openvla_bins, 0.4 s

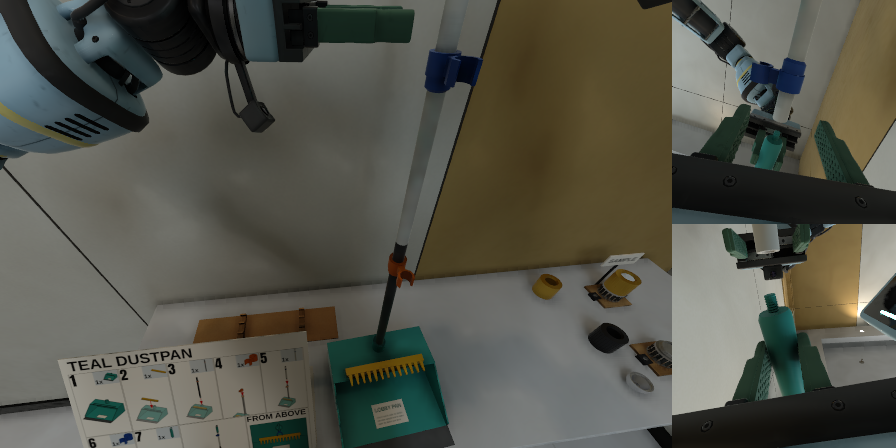R 120 -252 168, -100 3 4, -1 74 -68, 27. L 50 -180 241, 100 5 -5, 6 -65 76, 66. Base. Head 0 41. Camera 740, 0 -75 -66

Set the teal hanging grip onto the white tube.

120 139 139 112 124 134 0 128 128 128 128 128 128 153 128 128 128 128 128
